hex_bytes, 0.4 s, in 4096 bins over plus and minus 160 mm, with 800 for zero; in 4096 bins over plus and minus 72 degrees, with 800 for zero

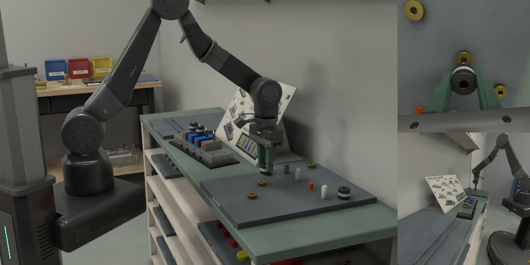R 185 469 1247, 0 100 -1, -46 1 89, 30. Base. Camera 548, -1 28 96, 100 3 0

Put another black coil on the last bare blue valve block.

88CC696DD800800800FFF800800800
